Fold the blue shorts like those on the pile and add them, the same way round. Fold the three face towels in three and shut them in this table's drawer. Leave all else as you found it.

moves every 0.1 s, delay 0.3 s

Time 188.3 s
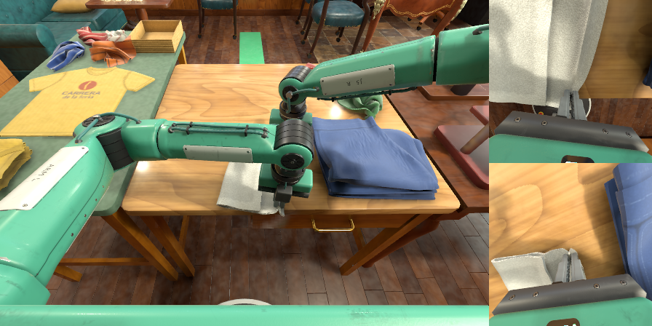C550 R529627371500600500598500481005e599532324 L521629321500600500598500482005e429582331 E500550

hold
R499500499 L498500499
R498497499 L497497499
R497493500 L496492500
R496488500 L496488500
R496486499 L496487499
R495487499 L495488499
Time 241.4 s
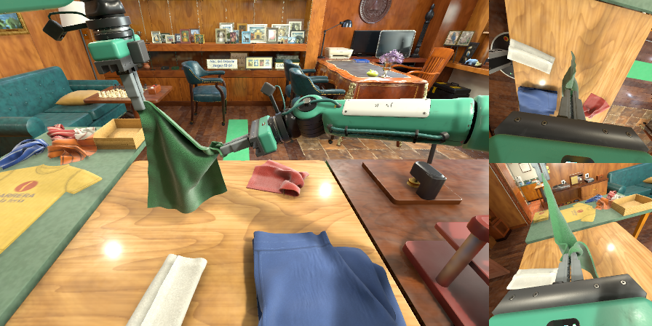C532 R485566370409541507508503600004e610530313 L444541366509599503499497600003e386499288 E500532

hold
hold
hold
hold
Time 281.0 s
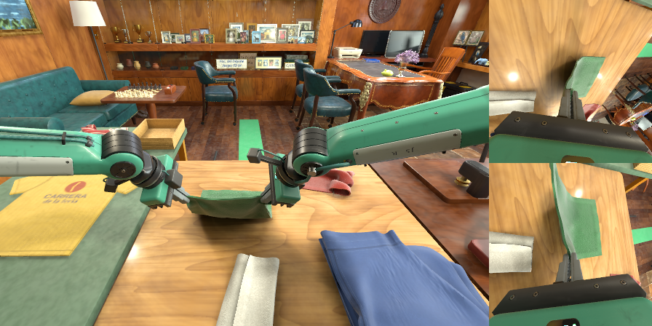C532 R511600359466585539499458591003e608514305 L461602357534585540499458591003e366527291 E500532

R501510478 L501511478e491514497
R500508481 L500508481e493515498
R500506486 L500506486e495513499
R500503493 Le497507500
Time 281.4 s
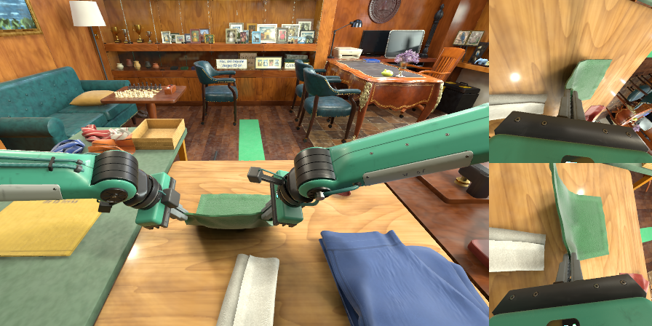C532 R511605351465585539499458591003e611518305 L461607349534585540499458591003e361534289 E500532

L501501497
R501499499501500500500
hold
hold
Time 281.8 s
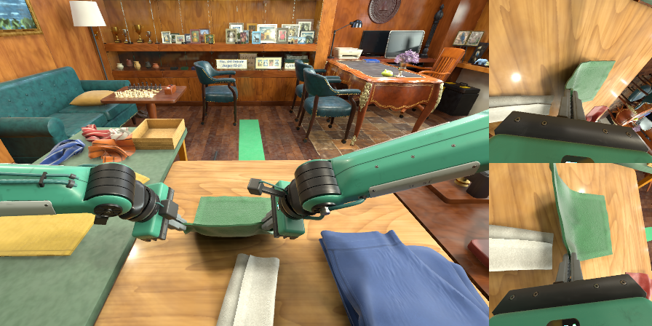C532 R511606347466585539499458591003e611518306 L461609345534585540499458591003e360537289 E500532

hold
R500499499
hold
L500499500501500500500
R500499499499500500500 L500499500500500500500
R501500502497501500500 L500499503498500500500
R501501506494501500500 L501500507494500500500
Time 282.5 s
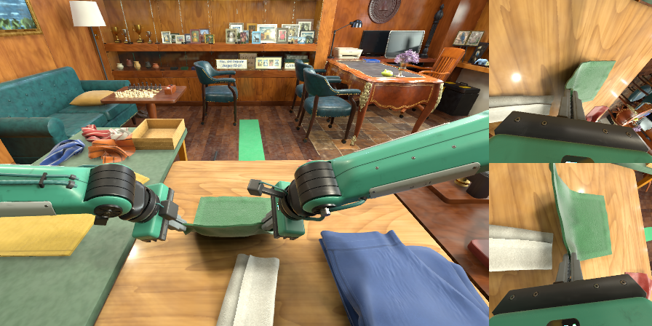C532 R511606347466585539499458591003e611518306 L461609346534585540499458591003e360537289 E500532

R500502511490500500500 L501502512491500500500
R500503514488500500500 L501502515488500500500
R501505515487501500500 L500503516487501500500
R501505514486501500500 L500504516487501500500
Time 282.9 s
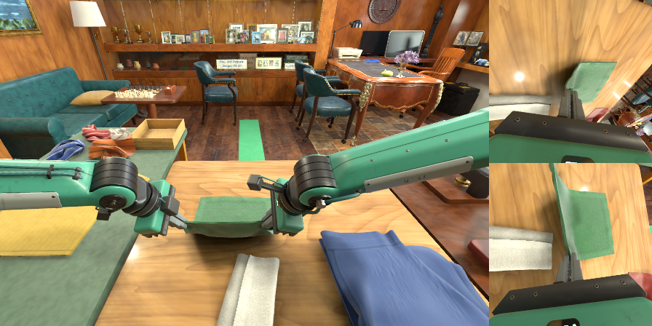C532 R511607350466589532499466594003e610519307 L461609349534588532499466594003e362537291 E500532

R501506512486500500500 L500505515487500500500e516503518
R501507511487500501500 L501506513486500500500
R501509511487500501500 L501508512486500500500
R501510511486500500500 L501510512487500500500
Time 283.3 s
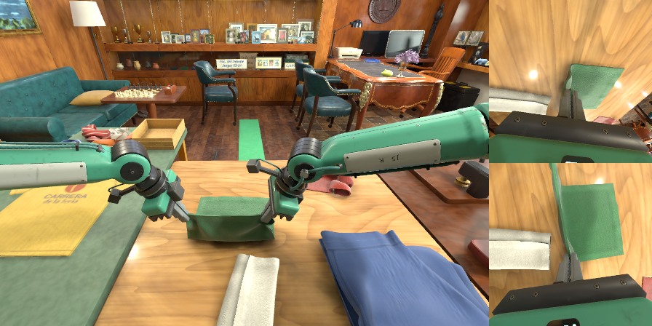C532 R511609357466593513500486599003e609526311 L461611356534593514500485599003e367538298 E500532

R501511510486500500500 L500511513487500500500
R502512510487500500500 L500511512487500500500
R502512510487500500500 L500512510487500500500
R502512509487500500500 L501511510487500500500
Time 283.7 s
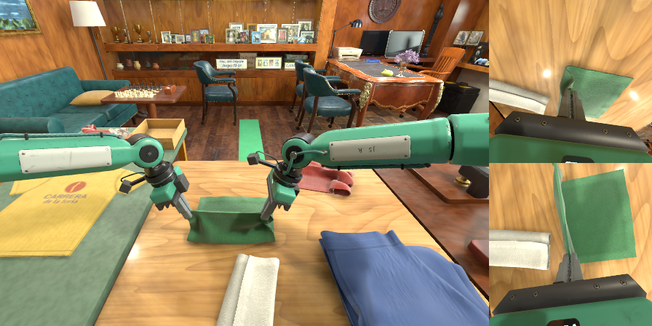C532 R511614362466594494500507600003e606536317 L461616362534594495500505600003e374542305 E500532

R502512509488500500500e483519512 L500512511487500500500
R501512509488500500500e480518512 L500512511487500501500
R501512509487500500500 L499512509487499501500
R502513508487500500500 L499512508487499501500
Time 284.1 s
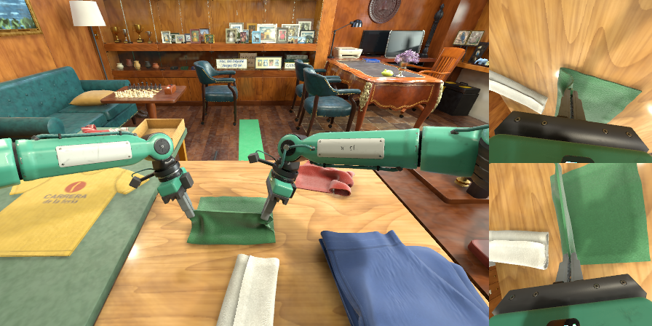C532 R512620366466591476500526597003e600544321 L461621367535591476501525597003e381548312 E500532

R502514507488500500500 L500513507488500500500e526516516
R502514506489500500500 L501513506489500500500
R501511503491500500500 L500511504491500500500
R501507501493500500500 L500507501493500500500
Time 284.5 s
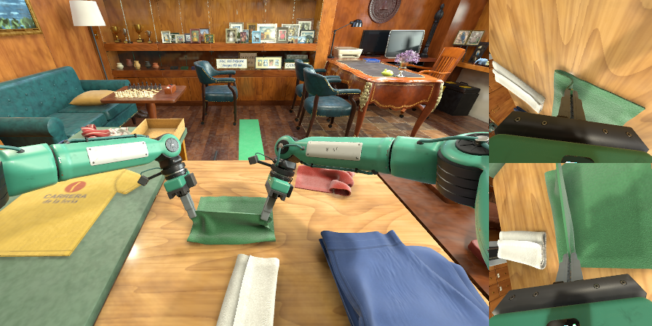C532 R512626370466584457500546589003e592553326 L461627371534584458500545589003e391554319 E500532

L499503499
hold
hold
L500499499
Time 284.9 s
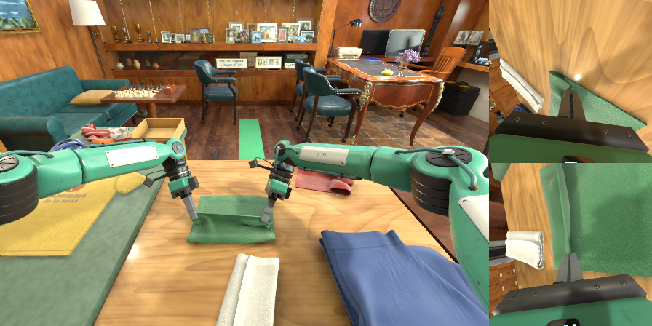C532 R512629371466580450500553585003e587559327 L461630372534580451500552585003e396559321 E500532

R501500499500500499513 L500499499499500500513
L500499499
R500499499500500500500
hold
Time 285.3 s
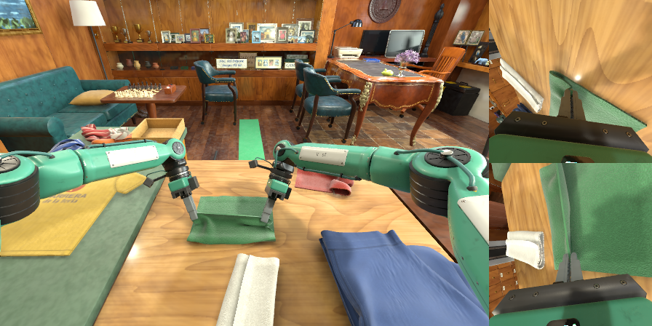C532 R513629371466580450500553585014e587559328 L461630372534580451500552585010e396559322 E500532

hold
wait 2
R500499499500500500503 L500499500501500500503
R500499503501500500503 L500499503
R501498507502500500500 L500499506502500500500
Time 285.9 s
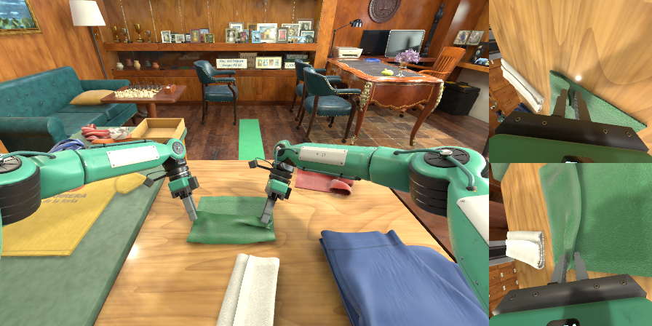C532 R513629371466580450500553585016e587559328 L461630372534580451500553585016e397559322 E500532

R502497512504500499500 L500499510504501501500
R502496515507499498504 L500498513507501503504
R502494515509498497500 L501494515509502504500
R504491515511498495500 L501491515511502505503
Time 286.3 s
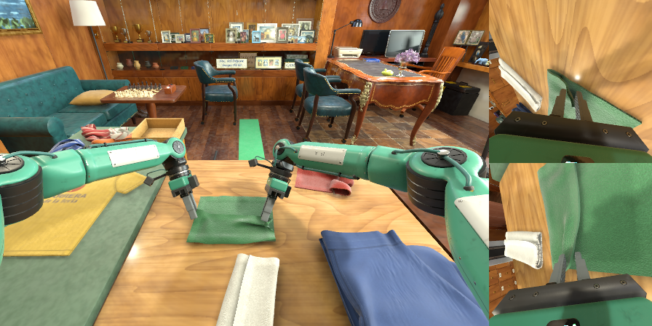C532 R513628376467582454500549587023e585558328 L461630376533582454500549587023e398559322 E500532

R505491515512498494500 L502490515512502505500
R505492515512498494506 L502491515512502506504e510487503
R506493516512498494500 L502492515512502506500e511487504
R507494516512498494504 L502493515512502507503e510487502
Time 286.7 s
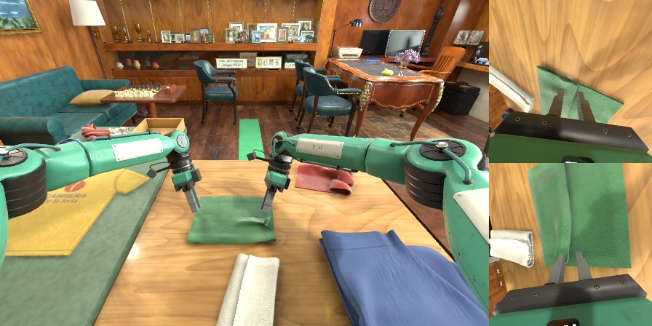C532 R514625383474591467500535594029e584553328 L461627383526591467500534594030e400555323 E500532

R507495514512498493500 L501495515512501507500e509491502
R506497513512498493503 L501496514512501507504e510492503
R505500515512499493500 L502500514512501506500e510494503
R505504515512499494500 L503503515512501506500e511495503
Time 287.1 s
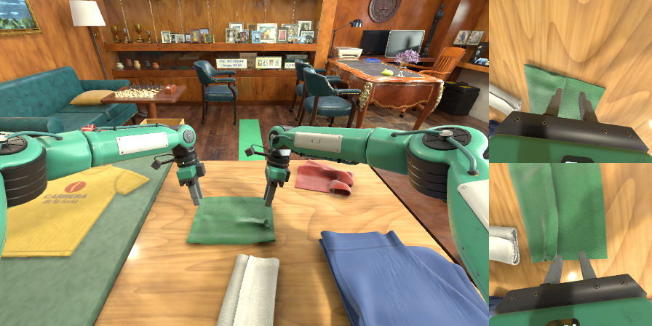C532 R517624389483597480500520598033e582548328 L462626389517597481499519598033e403549323 E500532

R504506512510499495500 L501506512510500505500
R503506507507500497500 L500505507507500504500
R501503502 L500503502504500502500
R501500500501500499503 L501500500
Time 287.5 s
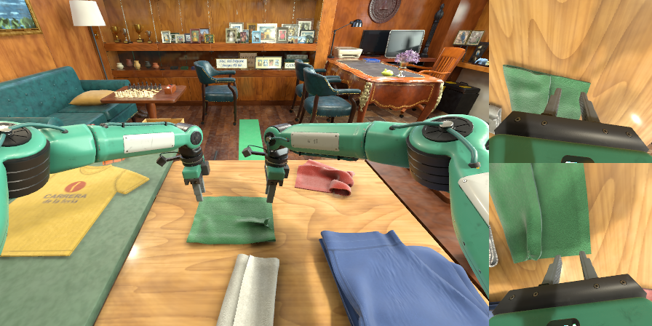C532 R519625395492600496499504600036e580544327 L462627396509600497500503600037e406546324 E500532

hold
hold
hold
hold
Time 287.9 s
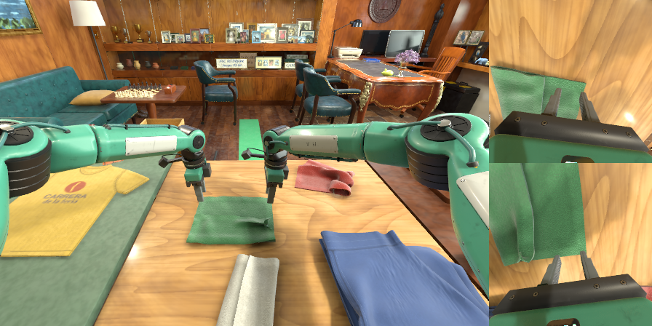C532 R519626396493600499500501600039e580544327 L462628396507600500500500600037e406545324 E500532

R499497496
R499495492501500501497
R499492488
R499490485e503490498
R497490484
R497492483500500500497
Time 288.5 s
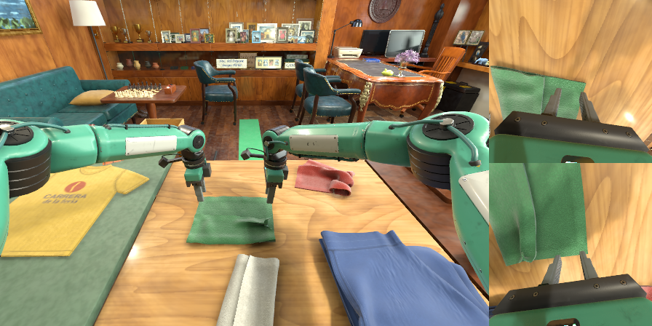C532 R519625393493600500500500600036e582542326 L462628396507600500500500600037e406545324 E500532

R498494483
R498495482
R497497482
R497499482
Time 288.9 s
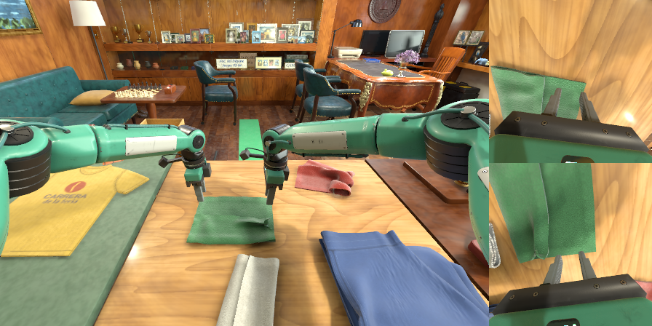C532 R518622388493600500500500600033e585537324 L462628396507600500500500600037e406545324 E500532

R498500482
R498500481
R497500481 L500499499
R497501482500500500497
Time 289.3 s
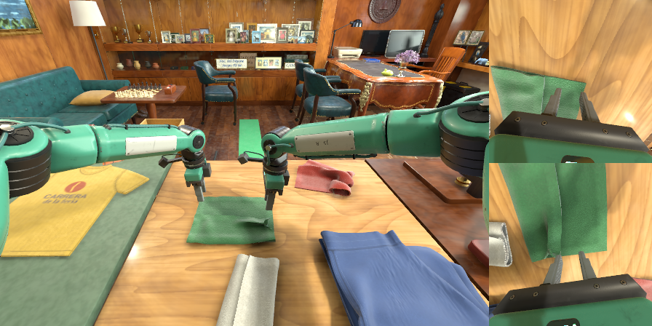C532 R516621379493600500500500600033e588534323 L462628396507600500500500600037e406545324 E500532

R498503483
R498505485e500500500
R498510489e497501501
R499514493
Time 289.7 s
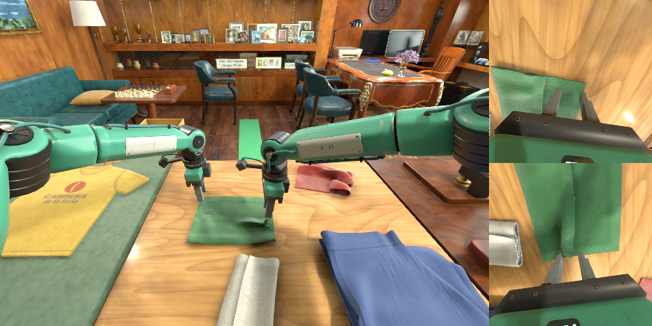C532 R515623372493600501500499600030e590532322 L462628396507600500500500600037e406545324 E500532

R500517497
R500516499
R500513499
R500509498
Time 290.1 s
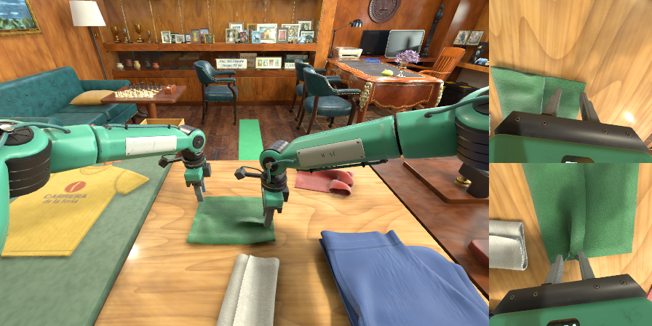C532 R515628369493600500500500600030e589533322 L462628397507600500500500600037e406545324 E500532

R500504499
R500501499
hold
hold
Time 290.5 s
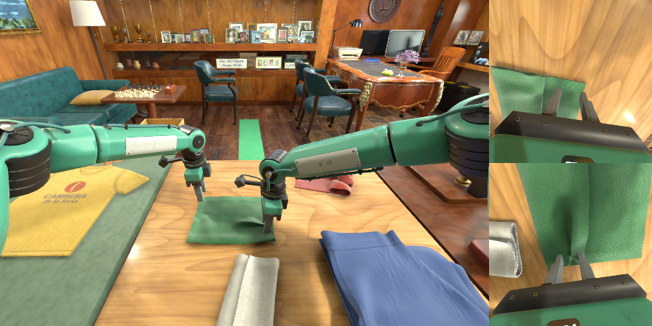C532 R515633369493600500500500600030e588535323 L462628396507600500500500600037e406545324 E500532

hold
hold
R500501499
hold
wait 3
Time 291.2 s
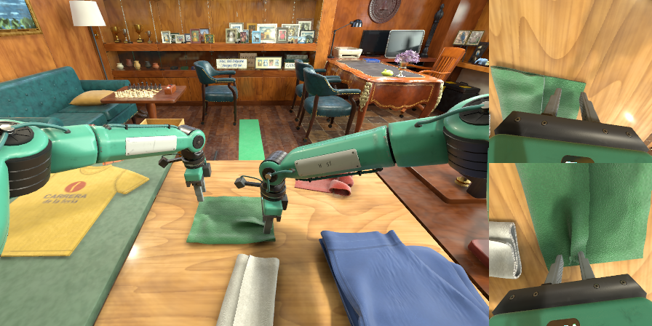C532 R515633369493600500500500600030e588535323 L462628397507600500500500600037e406545324 E500532

hold
R500501500500500500505
hold
R500500501500500500505
R500500502
R500500502500500500504
R500501501
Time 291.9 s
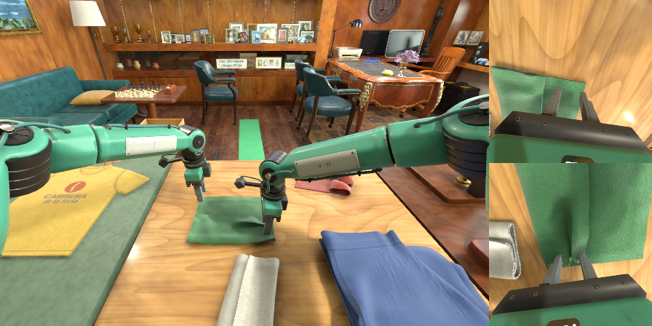C532 R515633369493600500500500600040e588536323 L462628397507600500500500600037e406545324 E500532

R500500501500500501505
R500500502
R500501502500500500504
R500501502
